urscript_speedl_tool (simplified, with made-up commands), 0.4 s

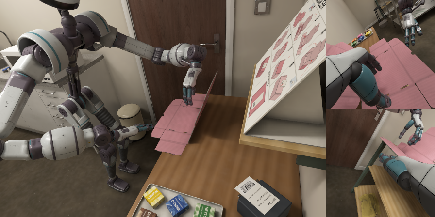R -279 819 850, 23 96 14, 83 -27 48, 35, tips 72 128 92, 37 177 120, 6 189 126. L 54 650 990, 0 100 -1, 37 1 93, 81, tips 22 -5 153, 29 -107 155, 6 -106 154. Base. Camera 1576, -9 58 81, 99 16 0

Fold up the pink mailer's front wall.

right: speedl(in_tool([-0.027, 0.077, 0.046, -0.06, -0.01, -0.01]), a=5)
right: rq_move(180)
right: set_thumb([0.000, 0.000, 0.000])
right: set_index([0.000, 0.000, 0.000])
right: set_middle([0.000, 0.000, 0.000])
left: speedl(in_tool([-0.002, -0.071, 0.079, -0.02, 0.00, 0.03]), a=5)
left: rq_move(90)
left: set_thumb([0.000, -0.012, 0.000])
left: set_index([0.000, 0.005, 0.000])
left: set_middle([0.000, -0.002, 0.000])
set_base([0.000, 0.000, 0.000])
